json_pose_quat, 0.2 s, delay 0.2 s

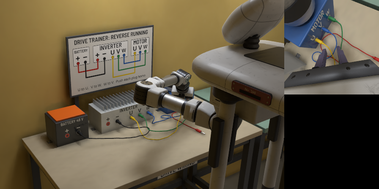R 793 -284 101, 34 -39 -86, -76 -65 0, 32. Base. Camera -596 982 942, 75 -53 -39, -58 -82 1
{"arm": {"position": [0.793, -0.284, 0.101], "rotation": [0.110, 0.877, -0.401, 0.241], "gripper": 0.032}, "base": [0.000, 0.000, 0.000]}

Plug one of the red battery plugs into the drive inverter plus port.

{"arm": {"position": [0.761, -0.278, 0.101], "rotation": [0.172, 0.735, -0.625, 0.199]}}
